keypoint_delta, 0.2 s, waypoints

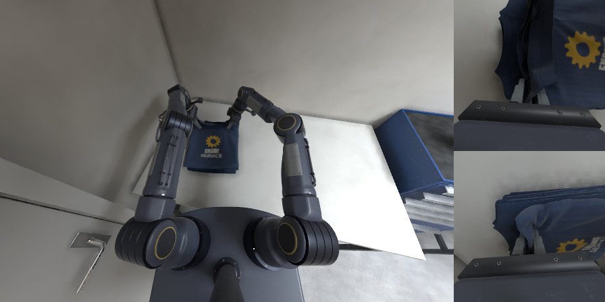R 11 680 616, -38 92 -7, -2 -9 -100, 13. L -163 681 621, 37 92 -9, -2 -9 -100, 20. Base. Head 0 57. Camera 1588, 0 84 54, 100 0 0

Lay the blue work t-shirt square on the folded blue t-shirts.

R500502506501501511501500495 L501501505498498475500501532 B500500500
